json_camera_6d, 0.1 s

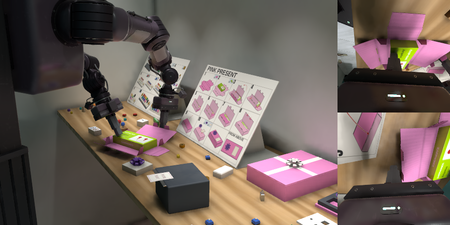R -25 58 1490, -13 99 10, -63 0 -78, 0. L -189 74 1364, 44 90 1, 63 -32 71, 0. Base. Camera 1265, -2 -96 -27
{"right": {"position": [-0.025, 0.058, 1.490], "rotation": [0.768, 0.163, -0.620, -0.628, 0.002, -0.778], "gripper": 0.000}, "left": {"position": [-0.189, 0.074, 1.364], "rotation": [-0.639, 0.307, 0.705, 0.630, -0.316, 0.709], "gripper": 0.000}, "base": [0.000, 0.000, 0.000]}

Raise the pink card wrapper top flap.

{"right": {"position": [-0.026, 0.062, 1.481], "rotation": [0.768, 0.162, -0.620, -0.621, -0.051, -0.782], "gripper": 0.000}, "left": {"position": [-0.188, 0.079, 1.366], "rotation": [-0.643, 0.301, 0.704, 0.629, -0.317, 0.710], "gripper": 0.000}, "base": [0.000, 0.000, 0.000]}
